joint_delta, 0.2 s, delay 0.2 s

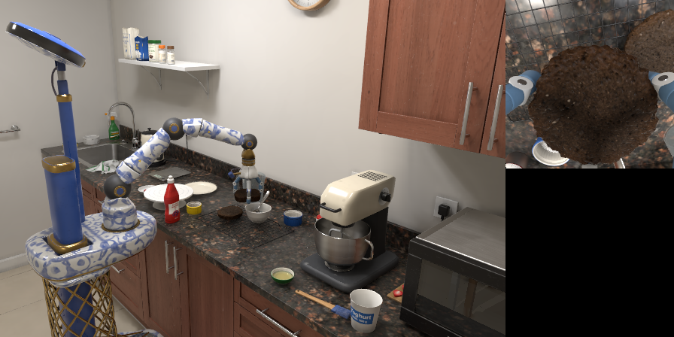R joints 15 42 -22 69 15 73 -87, 560 -258 148, 0 0 -100, 64 77 0, 99, tips 0 -59 147, 49 28 146, -50 29 146. Torso joints 576. Base. Camera -673 -1634 871, 64 70 -31, 74 -67 1

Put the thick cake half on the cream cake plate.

R377459518573482466626496t500501500i499499500m502499500 B500500500
